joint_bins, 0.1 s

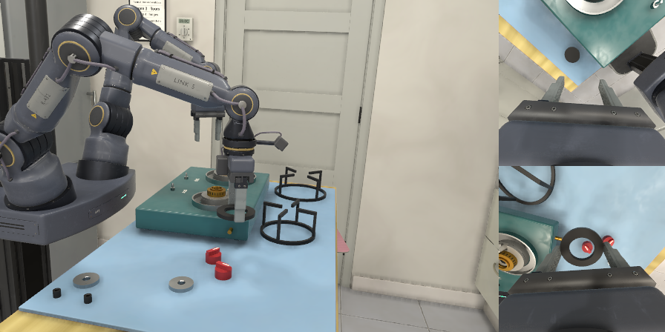R joints 3 46 11 67 -30 73 -6, 591 -213 982, 0 0 -100, 37 -93 0, 82. L joints -21 4 -34 112 -20 62 -52, 356 329 1029, 0 0 -100, -74 -67 0, 67. Torso joints 530. Base. Camera 763 -989 1274, -18 95 -24, 98 20 5

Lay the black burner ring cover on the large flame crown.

118 127 129 133 128 128 139 165 128 128 128 128 128 128 128 155 128 128 128 128
